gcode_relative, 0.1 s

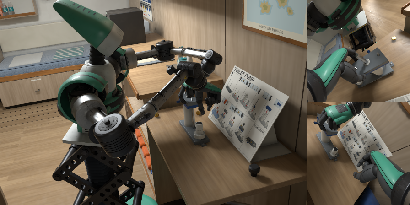R 490 -142 1043, 0 -1 -100, 65 76 -1, 10, tips 15 29 124, 15 65 125, 7 43 74, -10 40 66, -22 39 59. L 435 107 972, -3 3 -100, 95 33 -2, 52, tips 16 -13 124, 24 -80 125, 6 -80 125, -10 -43 56, -22 -41 51. Base. Camera 434 -1132 1550, -13 90 -42, 99 9 -10

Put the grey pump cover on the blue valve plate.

T1 G91 G1 X0.0 Y0.0 Z0.0 A0.0 B0.0 C0.0 S9.6
T2 G91 G1 X0.0 Y0.0 Z0.5 A0.0 B0.0 C0.1 S56.7
T2 M100 (thumb) 0.1 3.2 0.0
T2 M100 (index) 0.1 -1.6 0.0
T2 M100 (middle) 0.5 -1.3 0.0
